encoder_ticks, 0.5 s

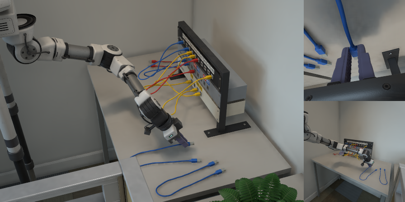R joints -14 68 98 97 -33 -75 -79, 759 -334 42, 56 -13 -82, 21 98 -1, 12. Torso joints 680. Base. Camera 298 -1448 1111, 23 78 -58, 95 -31 -4
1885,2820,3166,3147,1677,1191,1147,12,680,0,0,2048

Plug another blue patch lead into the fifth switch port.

1718,2833,3206,3462,1691,998,1020,0,680,0,0,2048
